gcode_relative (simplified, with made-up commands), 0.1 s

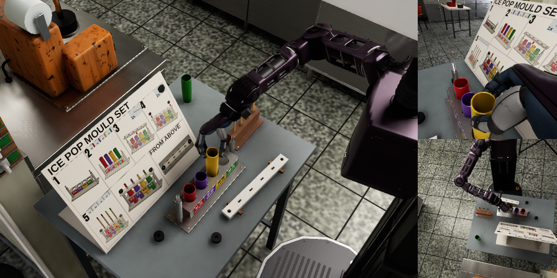R 459 32 169, -27 53 -80, 88 47 1, 30, tips 13 17 105, 18 59 105, 4 59 105, -10 54 102, -23 56 92. Base. Camera 156 710 1220, 25 -55 -80, -90 -43 1

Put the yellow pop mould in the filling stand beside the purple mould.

G91 G1 X-0.3 Y-0.4 Z-10.4 A0.0 B0.0 C0.0 S15.2
